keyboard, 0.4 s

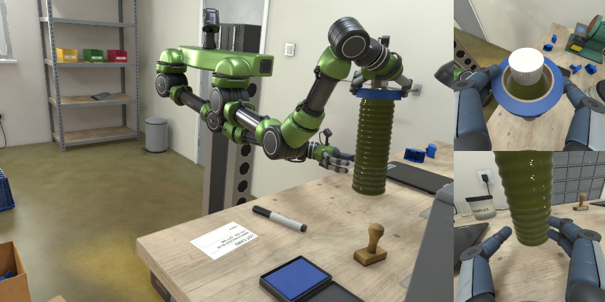R 401 337 936, 47 -3 -88, -88 0 -47, 57, tips 0 -38 145, 12 37 146, -12 36 146. L 416 107 899, 41 54 74, 88 -1 -48, 99, tips 0 59 146, 12 -54 147, -12 -61 147. Camera 550, 2 32 95, 100 -6 0

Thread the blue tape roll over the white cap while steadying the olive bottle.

L> x15
